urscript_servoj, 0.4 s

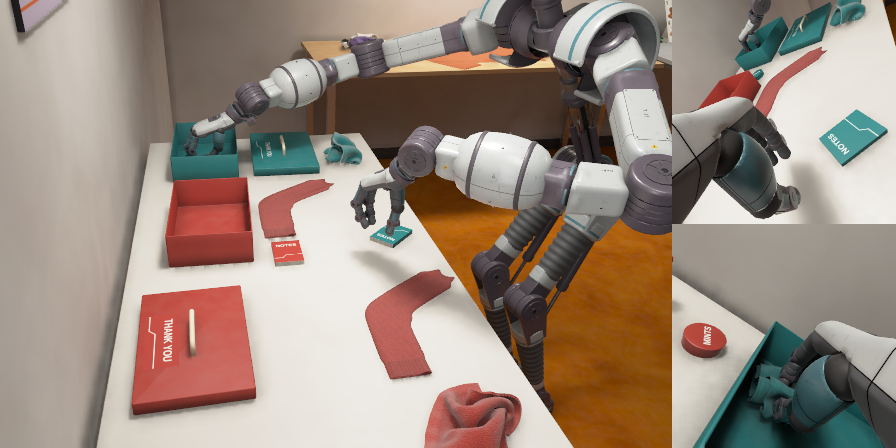R joints 86 47 -69 67 39 -38 44, 970 -439 40, 24 -4 -97, 96 -13 24, 10, tips 20 43 153, 29 73 154, 6 74 154. L joints 74 61 -58 113 83 -57 -20, 640 210 102, 1 -1 -100, -46 89 -1, 41, tips 21 -28 154, 30 -88 155, 6 -89 155. Torso joints 462. Base. Camera 1166 1404 789, -29 -83 -47, -95 32 2
servoj([1.4976, 0.8169, -1.2100, 1.1684, 0.6824, -0.6696, 0.7648]) # right
rq_move(234) # right
set_thumb([0.020, 0.043, 0.153]) # right
set_index([0.029, 0.073, 0.154]) # right
set_middle([0.006, 0.074, 0.154]) # right
servoj([1.3001, 1.0716, -1.0151, 1.9740, 1.4497, -0.9921, -0.3429]) # left
rq_move(168) # left
set_thumb([0.021, -0.028, 0.154]) # left
set_index([0.030, -0.088, 0.155]) # left
set_middle([0.006, -0.089, 0.155]) # left
set_torso([0.462])
set_base([0.000, 0.000, 0.0000])

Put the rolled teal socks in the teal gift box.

servoj([1.4960, 0.8207, -1.2103, 1.1749, 0.6873, -0.6748, 0.7636]) # right
rq_move(255) # right
set_thumb([0.023, 0.052, 0.150]) # right
set_index([0.030, 0.067, 0.152]) # right
set_middle([0.006, 0.070, 0.153]) # right
servoj([1.3016, 1.0708, -1.0149, 1.9740, 1.4489, -0.9935, -0.3419]) # left
set_base([0.000, 0.000, -0.0001])
